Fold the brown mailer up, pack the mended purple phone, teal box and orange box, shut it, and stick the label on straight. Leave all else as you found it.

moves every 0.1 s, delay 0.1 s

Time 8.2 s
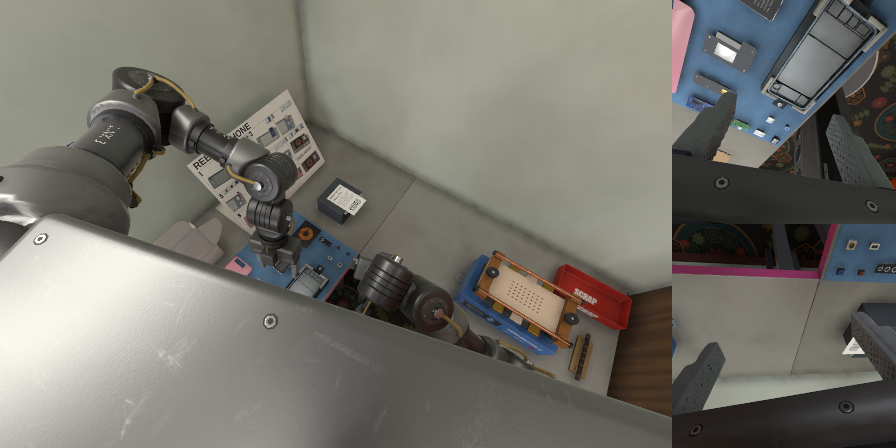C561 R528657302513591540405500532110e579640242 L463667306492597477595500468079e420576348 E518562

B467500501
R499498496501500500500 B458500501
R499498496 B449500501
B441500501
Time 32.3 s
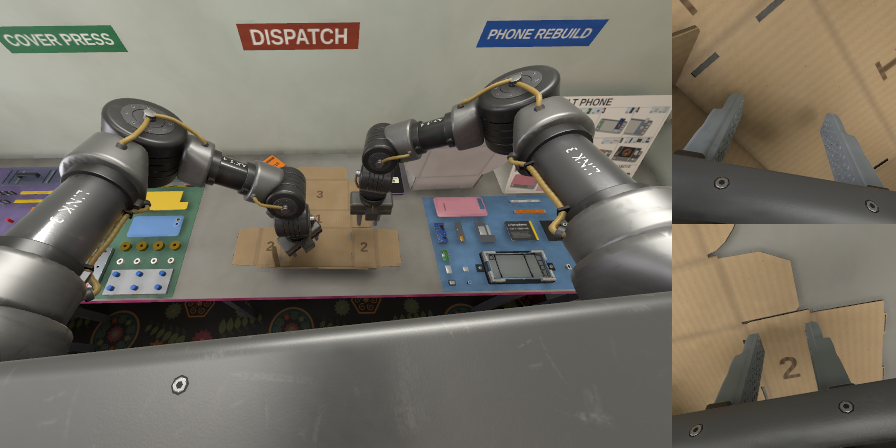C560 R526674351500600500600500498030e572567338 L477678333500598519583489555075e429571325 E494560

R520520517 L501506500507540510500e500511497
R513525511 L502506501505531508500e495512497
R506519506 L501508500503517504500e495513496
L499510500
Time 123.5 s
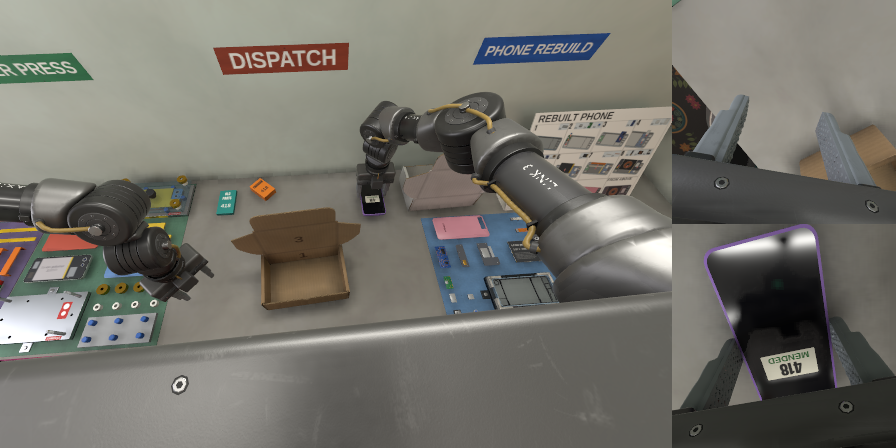C560 R530677380500600500600500506075e557576336 L417657299499600503566499575059e364559295 E494560

R481444471e526457509 L485502568509544505500e501492501
R488450460e531461505 L486502570508540504500
R504467448499502500500 L490501569507531503500
R518481441499505500500 L493501570505522503500
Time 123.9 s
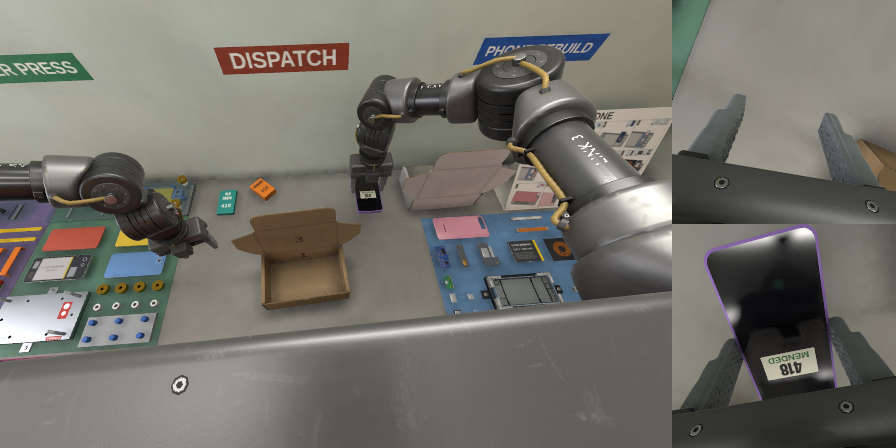C560 R524658369500600501600500506075e568561339 L412658325497599515595498530064e365556296 E494560

R530493437499509500500 L496501570504514502500
R532498438499514501500 L498502570503509501500
R528501437499525501500 L498505569502507501500
R520502437499536500500e526508492 L498510567502506501500e536507530
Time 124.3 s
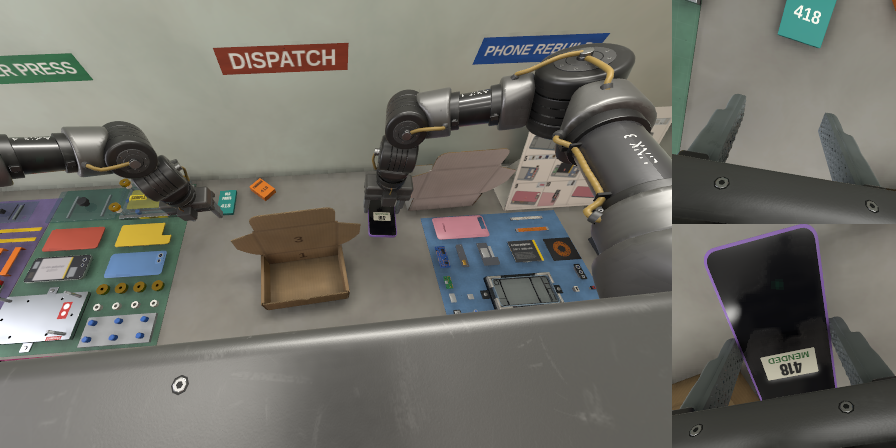C560 R534654346500600501600501492075e585559337 L410659351498598519599499512064e370557302 E494560

R511503441499543500500e510502497 L498524559
R505503447498547500500e498500500 L498537549501503500500
R499503451498548500500e492505502 L498543534
R493503453498548500500e479506504 L499538522
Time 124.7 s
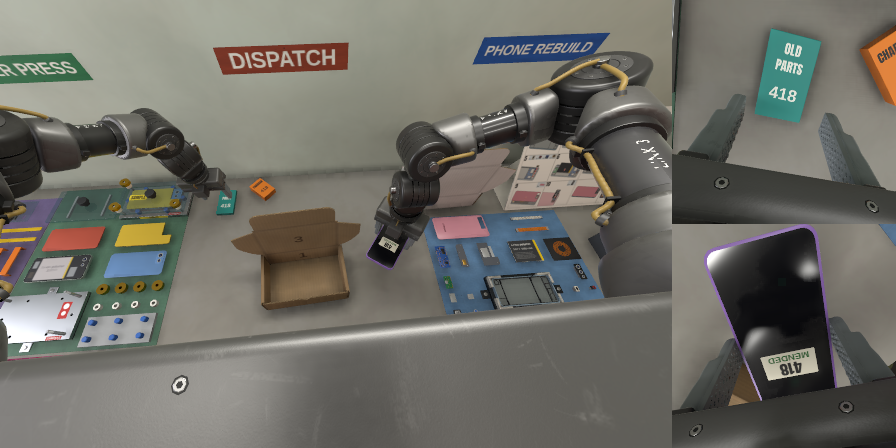C560 R538655325499600501580501440075e592560335 L409668372499598520600500506064e385562313 E494560

R476503458499543500500e457503509 L500524510
R458502466500537500500e438503511
R441502475500528499500e423506508
R434502484499520499500e420497503
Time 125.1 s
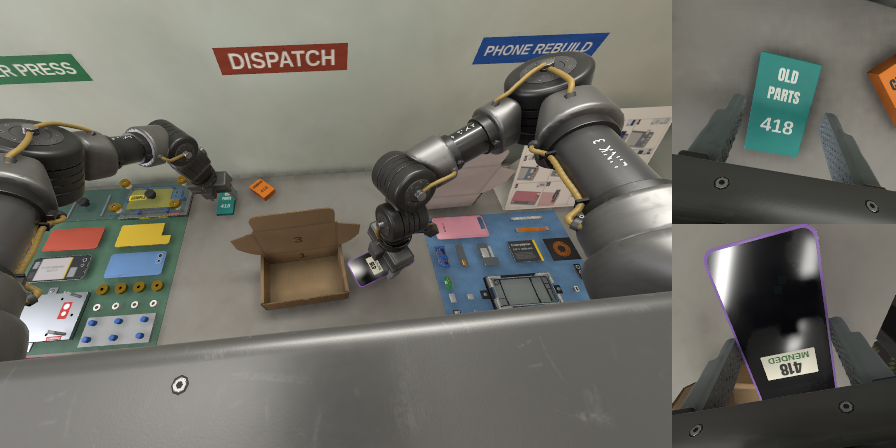C560 R527657310500600500538500407075e578562338 L409676376499598520600500506064e393571316 E494560

R431502489499515500500e423493498
R432502491500513501500e429496492
R432502491500510501500e436504487
R434502492500506501500e441505484 L501499500
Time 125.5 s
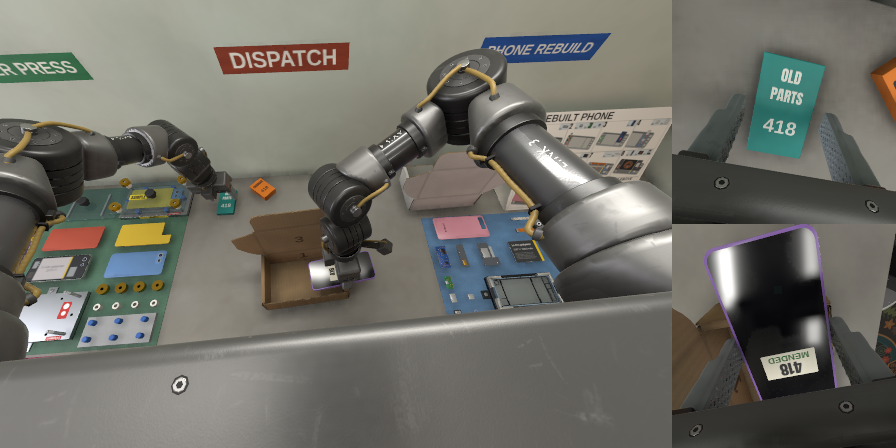C560 R502658306500600500518500402075e549561338 L409677376499598520600500506064e393571315 E494560

R443502494500503500500
R456501497
R475500499
R491500500
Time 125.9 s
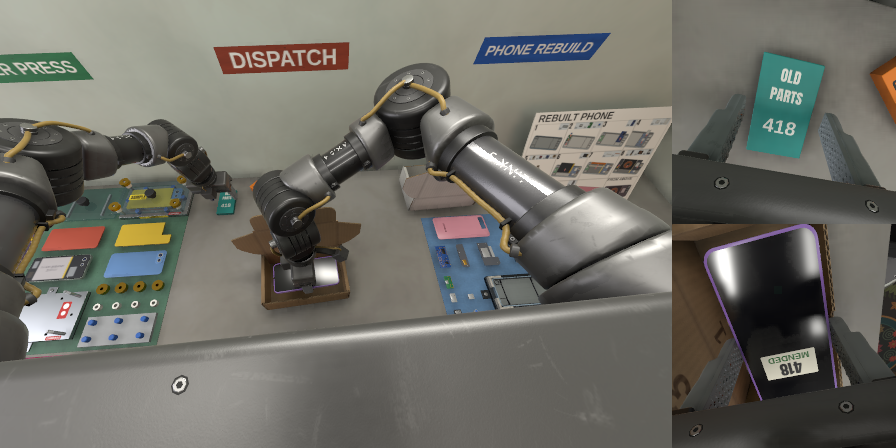C560 R481658304501600499514499401075e530563332 L409676376499598520600500506064e394571316 E494560

hold
R501499500
hold
R499503501
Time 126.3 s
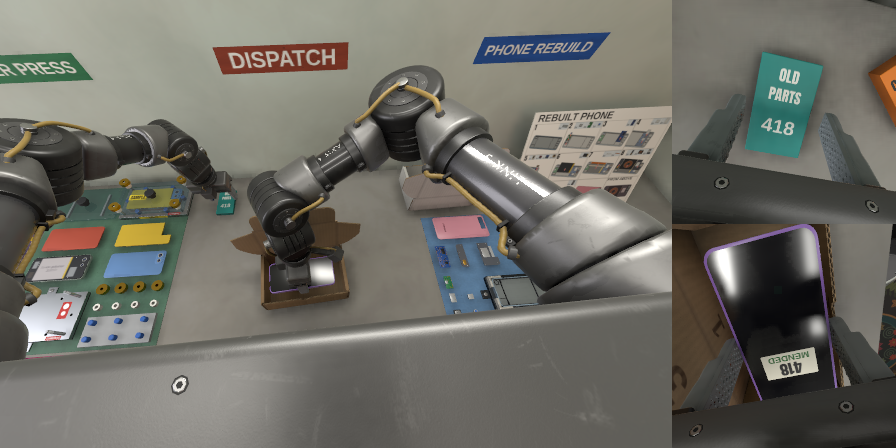C560 R480658304500600500514500401075e527563331 L409676376499598520600500506064e393570316 E494560

R500511503
R500521505
R500529507
R499534507
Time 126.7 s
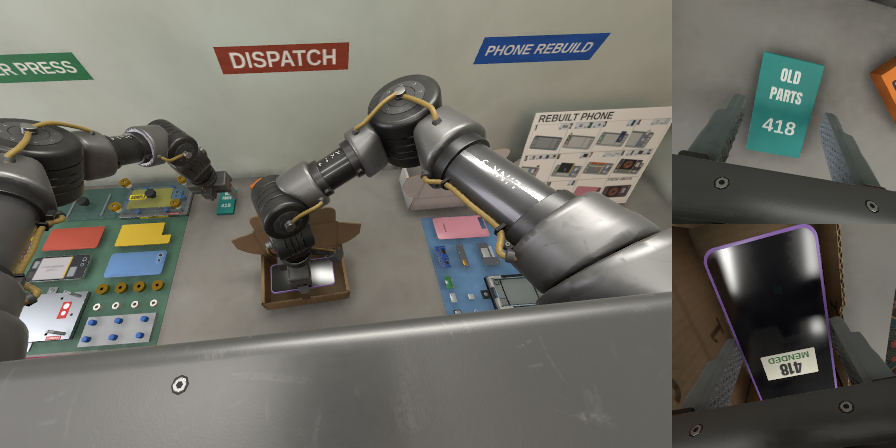C560 R480664306500600499514499401075e527566331 L409676376499598520600500506064e393571316 E494560

R499537505
R499534502e503531492
R500528500e505529492
R501520499e504520494
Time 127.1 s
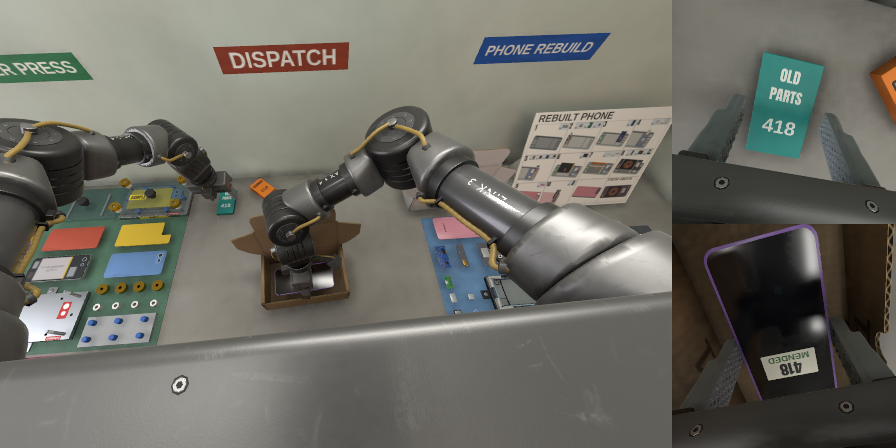C560 R479677307500600499514499401075e528576328 L409676376499598520600500506064e393571316 E494560

R501512500
R500507500501500500510
hold
hold
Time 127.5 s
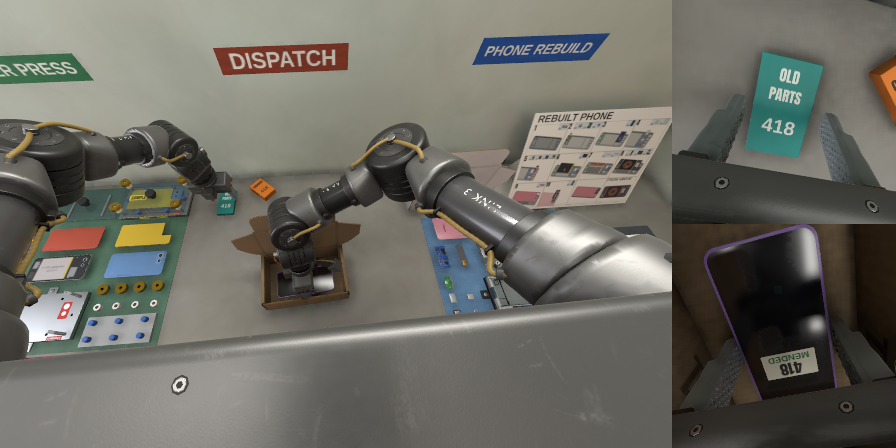C560 R479683307500600500514500401075e528582326 L409677376499598520600500506064e393571316 E494560

hold
hold
R501500500
hold
